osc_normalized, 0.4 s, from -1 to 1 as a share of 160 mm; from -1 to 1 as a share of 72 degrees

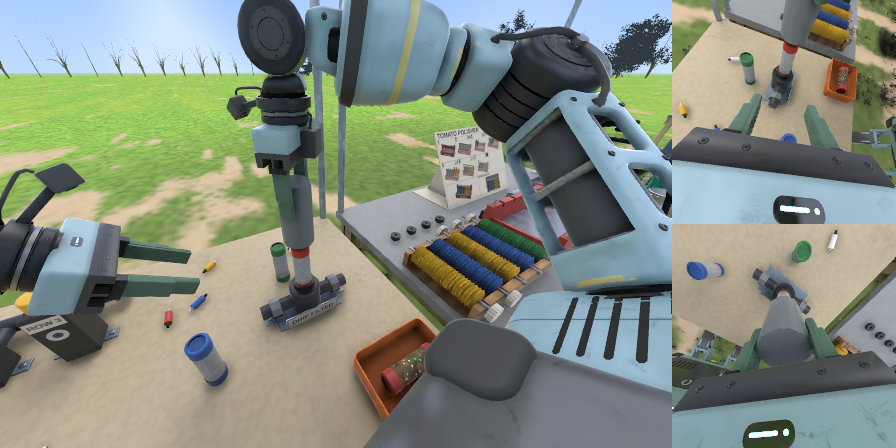R 499 -217 279, 1 0 -100, 61 -80 1, 57. L 511 -36 224, -4 -79 -61, -100 5 0, 60. Base. Camera 200 -56 455, 64 -53 -56, -64 -77 0

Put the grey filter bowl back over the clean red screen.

[0.003, -0.002, -0.292, -0.001, 0.000, 0.037, 0.13, 0.000, 0.000, 0.000, 0.000, 0.000, 0.000, -0.10, 0.000, 0.000, 0.000]
